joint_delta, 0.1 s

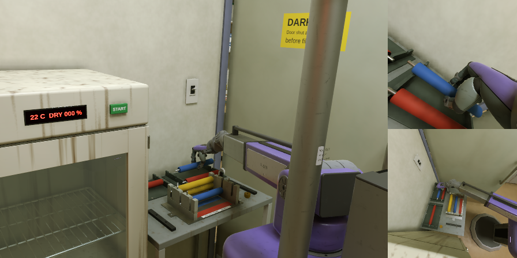R joints 16 81 220 36 -37 -47, 872 -142 69, 27 6 -96, 95 18 27, 22, tips 15 25 122, 23 62 123, 5 63 123, -8 29 69, -16 30 60. Torso joints 695. Base. Camera -418 602 652, 84 -47 -26, -48 -88 5

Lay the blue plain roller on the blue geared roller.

R504504438575530438485t502521493i499491497m500491496r500499496l500500499 B500500500
